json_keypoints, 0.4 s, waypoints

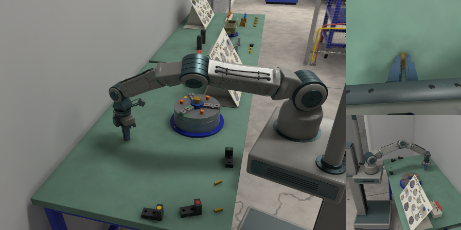R 707 206 857, 0 0 -100, -92 40 0, 7. Base. Camera -47 1029 1679, 44 -71 -55, -86 -51 -4
{"arm": {"points": [707.0, 206.1, 976.5, 719.3, 200.8, 856.5, 694.9, 211.4, 856.5]}, "base": [0.0, 0.0, 0.000]}

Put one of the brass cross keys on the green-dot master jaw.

{"arm": {"points": [689.6, 189.0, 1008.8, 699.5, 186.5, 888.8, 680.2, 191.6, 888.8]}}
